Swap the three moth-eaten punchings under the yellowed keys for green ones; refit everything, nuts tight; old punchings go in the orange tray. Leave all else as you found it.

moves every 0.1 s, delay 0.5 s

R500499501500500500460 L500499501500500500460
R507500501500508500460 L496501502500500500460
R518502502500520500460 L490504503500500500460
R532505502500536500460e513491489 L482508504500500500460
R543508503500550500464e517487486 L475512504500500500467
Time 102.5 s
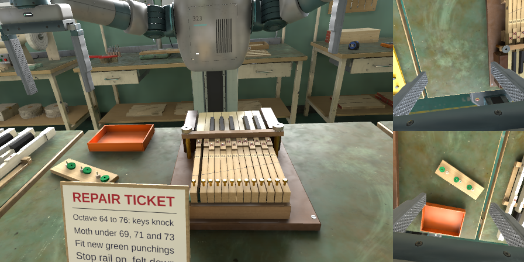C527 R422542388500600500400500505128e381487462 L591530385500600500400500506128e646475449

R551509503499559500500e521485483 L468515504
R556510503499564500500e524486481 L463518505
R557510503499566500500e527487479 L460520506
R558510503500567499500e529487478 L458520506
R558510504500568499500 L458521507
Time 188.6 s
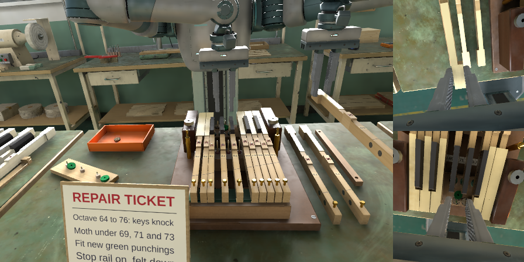C527 R519575422500600500400500507028e435497426 L587565419500600500400499507022e662498458

R499518501
R499516501
R499514501
R499510501
hold
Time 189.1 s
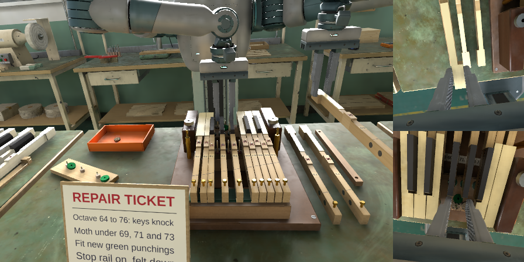C527 R519583422500600500400500507028e435502426 L587565419500600500400500507022e662498458

hold
hold
hold
R499499502500501500488
hold
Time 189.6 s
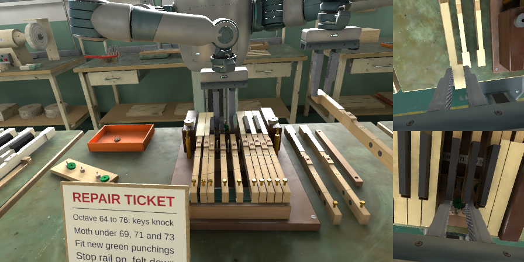C527 R519588422500600500400500507028e435506425 L587565419500600500400500507022e662498458

hold
hold
hold
hold
R500488501
R500476501
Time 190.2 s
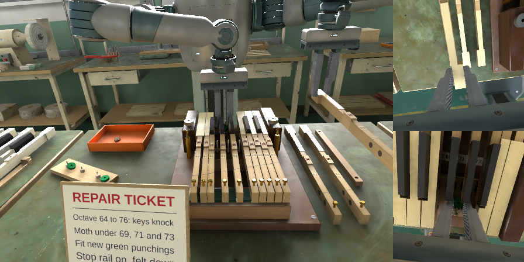C527 R519588422500600500400500508019e435506425 L587565419500600500400500507022e662498458

R500460501
R498452501499501500500e498469505
R494456502500509500500e495471506
R488465504500519500500e489473508
R480479506500535500500
R472489507500550500500
R467495508500561500500
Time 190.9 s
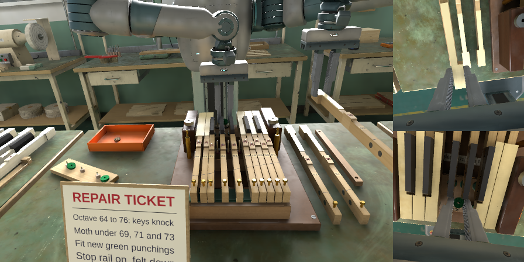C527 R519579422500600500400500508019e435500426 L587565419500600500400500507022e662498458

R464498509500566500500
R463499509500568500500e467491515
R463499509500568500500e466488517
R466500509500563500500
R470501508500556500500
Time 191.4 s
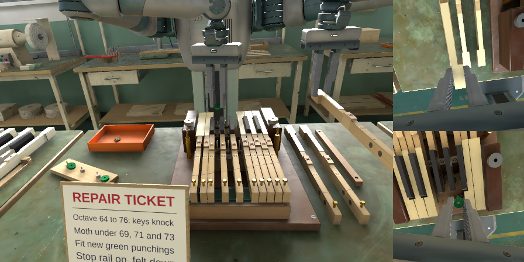C527 R512570423500600500414500551019e428492429 L587565419499600500400499507022e662498458

R478507507500541500500
R485514505500528500500
R491516503500515500500
R496514501
R498511501
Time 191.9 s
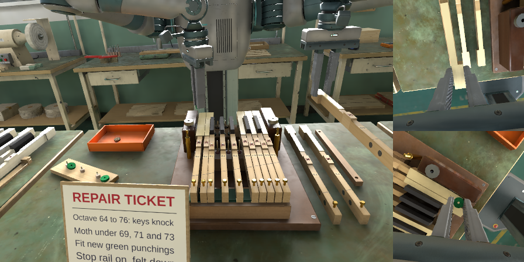C527 R499570426500600500482500598019e416488435 L587565419499600500400499507022e662498458

R499508501
R499505501
R499504501
hold
hold
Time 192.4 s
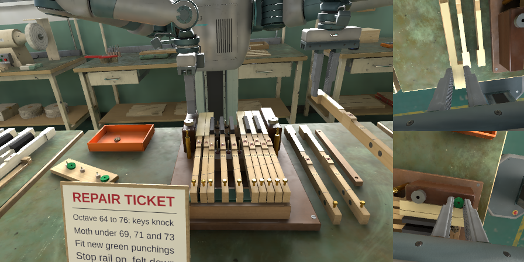C527 R495575427500600500507500600019e413490436 L587565419500600500400500507022e663498458

hold
hold
R499501502500500500508
hold
R499499502
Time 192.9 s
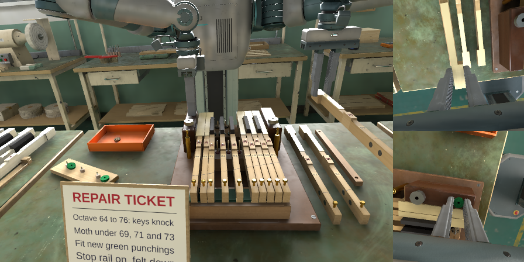C527 R495576427500600500507500600020e413491436 L587565419499600500400499507022e662498458

R498498502
R497499502
R496499501
R497500501
hold
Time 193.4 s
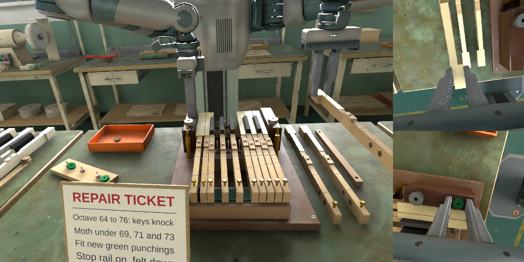C527 R495577427500600500507500600027e413491436 L587565419500600500400500507022e662498458

hold
hold
R499499501500500500489
hold
hold
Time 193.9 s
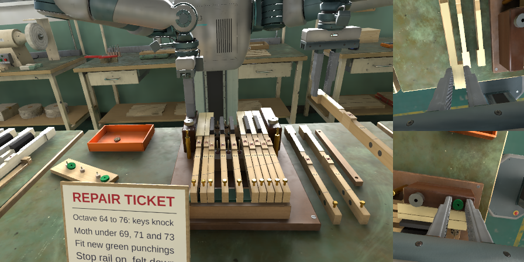C527 R494577427500600500507500600027e412491436 L587565419500600500400500507022e662498458

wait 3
R500489501
R503479501e501485503
R519476500
R539481499
R560489497
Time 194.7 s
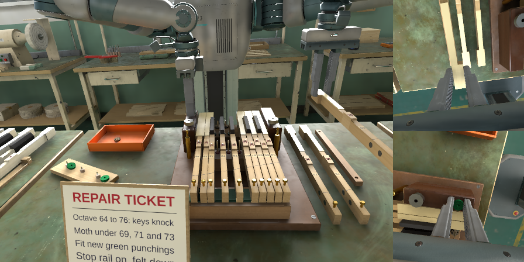C527 R494577427500600500507500600019e412491436 L587565419500600500400500507022e662498458

R572496496
R569506496e567503476
R557514498
R538520500
R522522501
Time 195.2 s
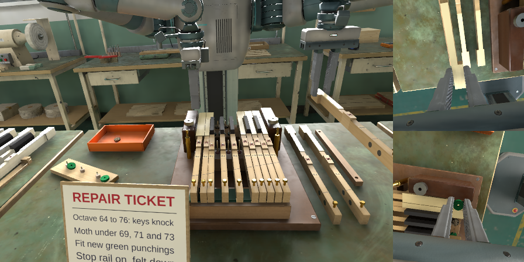C527 R503570427500600500507500600019e420486433 L587565419500600500400500507022e662498458

R510517500
hold
hold
hold
hold
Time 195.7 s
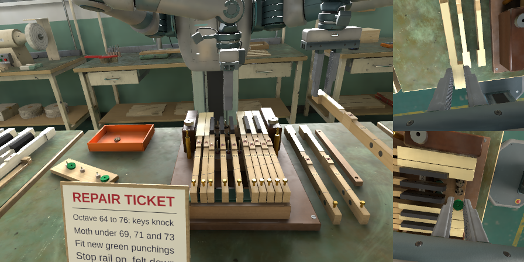C527 R524575426499600500507500600019e441489427 L587565419499600500400499507022e662498458

hold
R499503502
R500507502500500499500
R500511502
R500513501
R499514501
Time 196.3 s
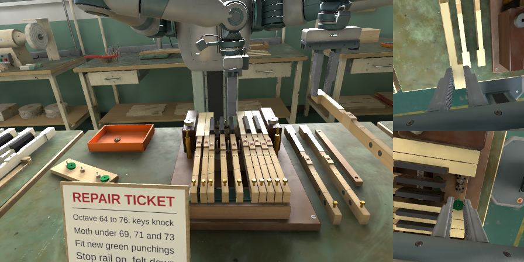C527 R525578426499600500507500600019e443491426 L587565419499600500400499507022e662498458

R499514501
R499515501
R500516501
R500516501
R500515501
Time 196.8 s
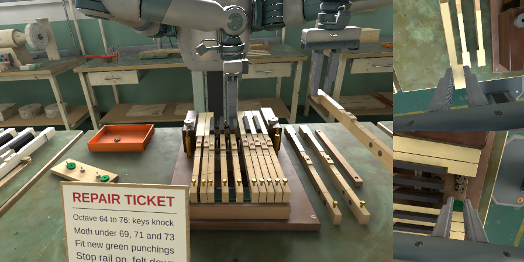C527 R525582426500600500507500600019e443493426 L587565419500600500400500507022e662498458

R499510501
hold
hold
hold
R499500501500500500509
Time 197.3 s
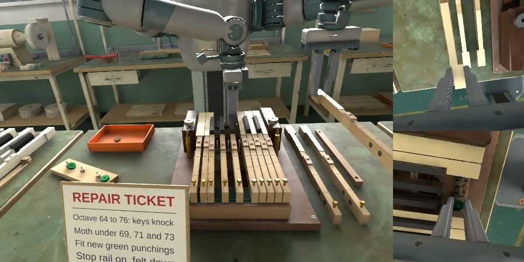C527 R525588426500600500507500600019e443498425 L587565419500600500400500507022e662498458

hold
hold
hold
R498499501
R493496502
R487494503
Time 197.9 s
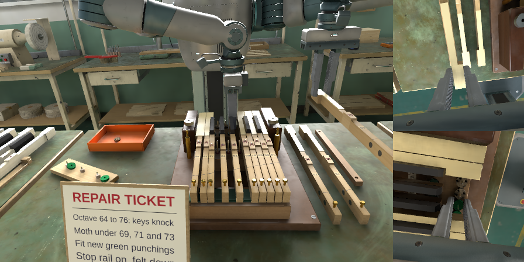C527 R525589426500600500507500600028e443499425 L587565419500600500400500507022e662498458

R484496503
R485500503
R489502502
hold
hold
hold
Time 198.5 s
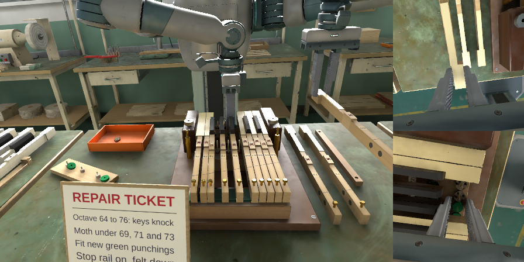C527 R523588426500600500507500600028e441498425 L587565419499600500400499507022e662498458

hold
R499499501499500500489
hold
hold
hold
R500499501500500500496
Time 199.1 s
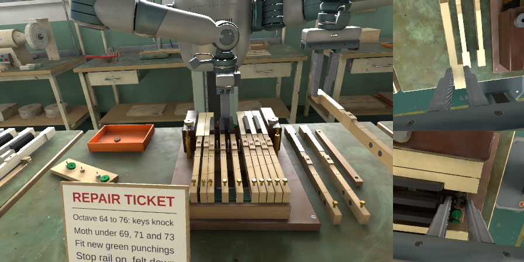C527 R520589426500600500507500600028e438498425 L587565419499600500400499507022e662498458

hold
hold
hold
R499487501e500490502
R499474501
R499460501
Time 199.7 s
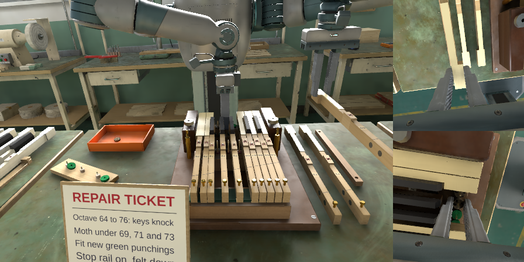C527 R520589426500600500507500600020e438498425 L587565419500600500400500507022e662498458

R497455502
R486455503
R470460504
R449471506
R431481508e435492527
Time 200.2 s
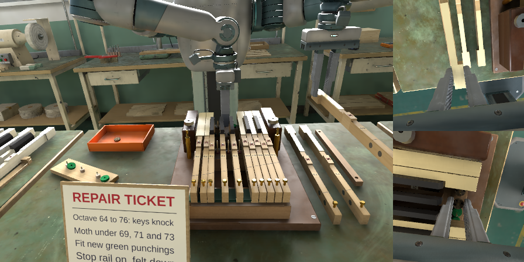C527 R520584426500600500507500600020e438494426 L587565419500600500400499507022e662498458

R419491509e424498534
R414496509e422502540
R413499510e421507546
R413499510e424510551
R413499510e426513556
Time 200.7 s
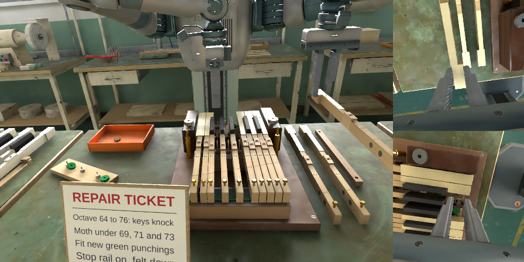C527 R508570427500600499507501600020e424486432 L587565419499600500400499507022e662498458

R412500510e430515561
R412501510e435517565
R414505510e441520566
R422518509e452524559
R434533507
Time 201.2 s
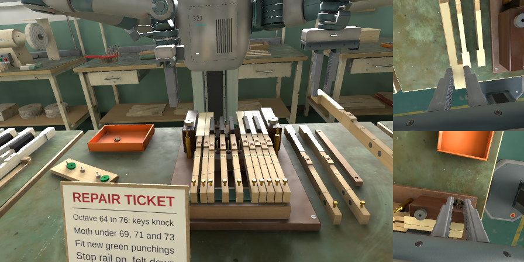C527 R475569429501600499507500600020e393488449 L587565419499600500400499507022e663498458

R454548505
R472556503
R487555502
R495550502
R499540501
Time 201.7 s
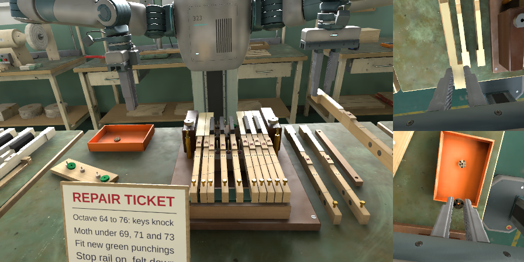C527 R444573431501600500507500600020e370496472 L586565419500600500400500507022e663498458

R500530502e501512495
R501519501
R500509501
hold
hold
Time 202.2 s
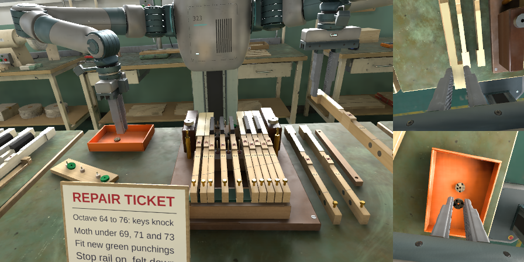C527 R437593431500600500507500600020e367507475 L587565419500600500400500507022e662498458

hold
hold
hold
R501499500
hold
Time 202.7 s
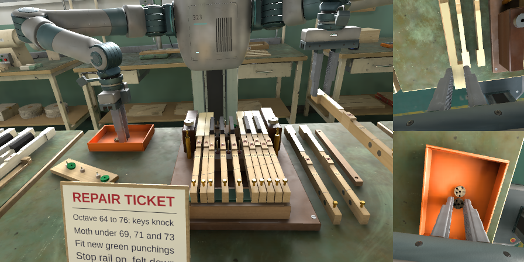C527 R437598431500600500507500600020e367508474 L587565419500600500400500507022e662498458

hold
hold
hold
R500499501500501500510
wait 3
R500490501
R500472501
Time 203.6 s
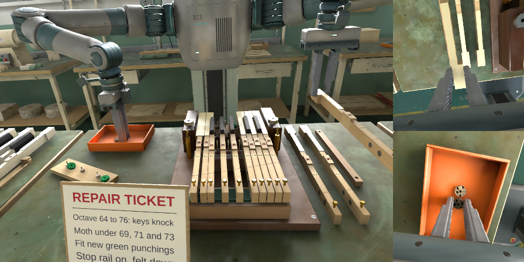C527 R437598431500600500507500600022e367508474 L587565419500600500400500507022e662498458

R497459495500501502500
R491456485500504505500
R481464470502509510500e516477479
R471476453503514516500e526478464
R464486440505518520500e536482451
R460492433506520522500e544486444
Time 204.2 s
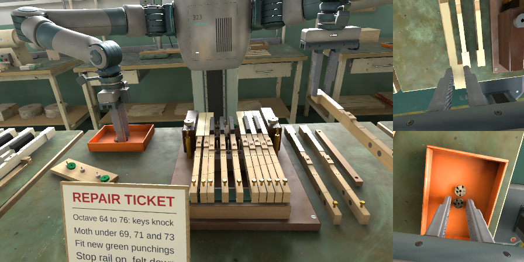C527 R437594431500600500508500600030e367506475 L586565419500600500400500507022e662498458

R459496432507520522500e549491442
R459499435507520522500
R464505443507517519500
R472514456505513515500
R479522472504509510500
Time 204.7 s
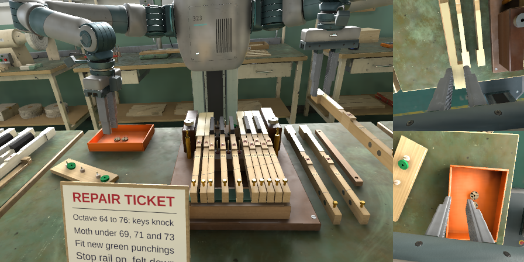C527 R429583416484599504522499598030e376499463 L587565419500600500400500507022e662498458

R484526488
R486526498
R489524503
R491519505499500501500
hold
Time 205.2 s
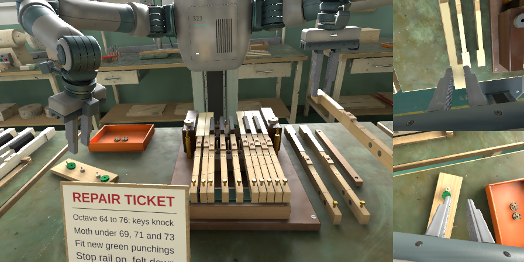C527 R416585393464591519544499590030e394500446 L587565419500600500400500507022e662498458

hold
hold
hold
hold
R499499501500500500486
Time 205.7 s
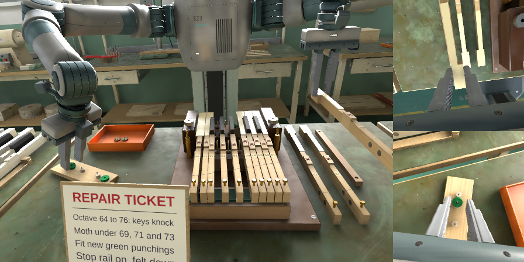C527 R412594391461589521547500588030e394505445 L587565419500600500400500507022e663498458

hold
hold
hold
hold
hold
R504490499
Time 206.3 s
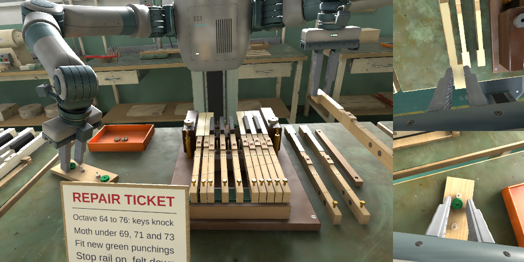C527 R411595391460589521547500588020e394505445 L587565419500600500400500507022e663498458

R508479497
R512462496
R516450498499499499500
R527441503499498498500e506468502
R542441510498496496500e507466502
R559453516497494494500e509471500
R572468522496492492500e512479496
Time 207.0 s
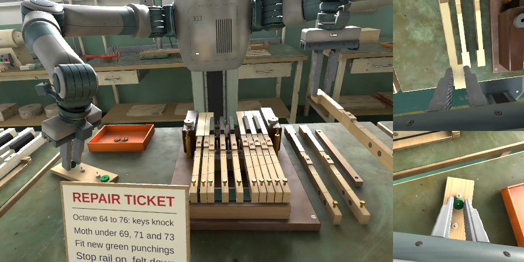C527 R412592391461589521547500588020e395503444 L587565419500600500400500507022e663498458

R580483525496491491500
R584493527496491490500
R586498528497490489500
R587500528497490489500
R588501529497490489500e529498481
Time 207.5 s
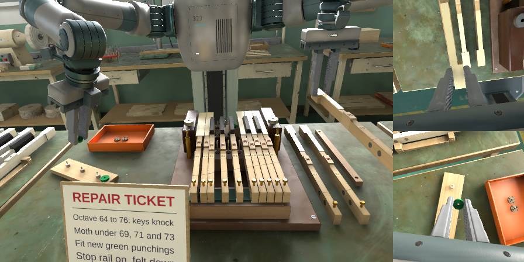C527 R426572393463592516543501590020e397491445 L587565419500600500400500507022e662498458

R588500529497491489500e533498480
R588500529497491488500e537498479
R588500529498490488500e538500479
R587500529498490488500
R587501529498490488500
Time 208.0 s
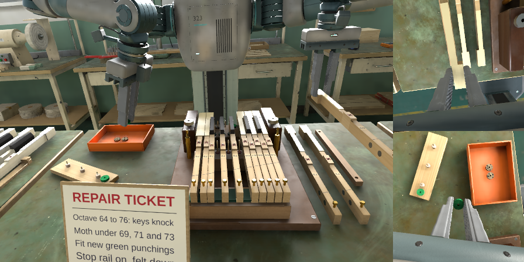C527 R458569404473596508531501595020e405489441 L587565419500600500400500507022e662498458

R583502529498491489500
R578504527498491489500
R564509522499493491500
R549515518499494493500
R531520512500497495500e520514491
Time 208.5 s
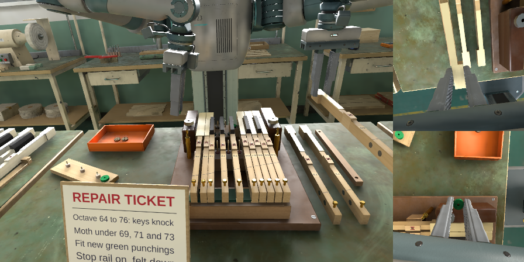C527 R491569415487599502519501598020e420488433 L587565419500600500400500507022e662498458

R518521508
R508516504500499498500
hold
hold
hold
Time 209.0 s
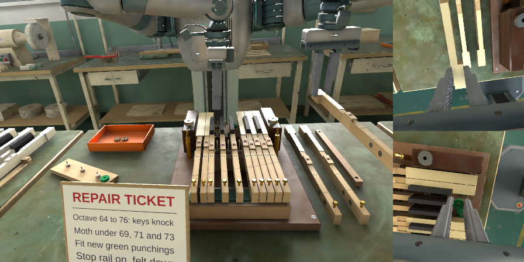C527 R517573425498600500509500600020e435492427 L587565419499600500400499507022e662498458

hold
hold
hold
hold
hold
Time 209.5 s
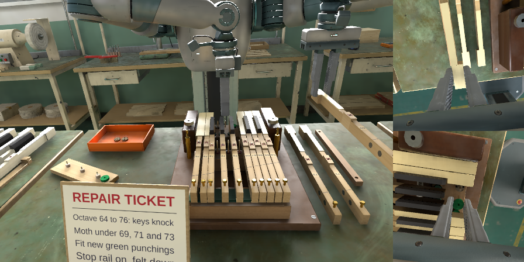C527 R520578426500600500507500600020e437494427 L587565419500600500400500507022e662498458

hold
R498502501
R498506502
R498511502
R499513502
R499514501
R499514501
R499515501
R499516501
R499516501
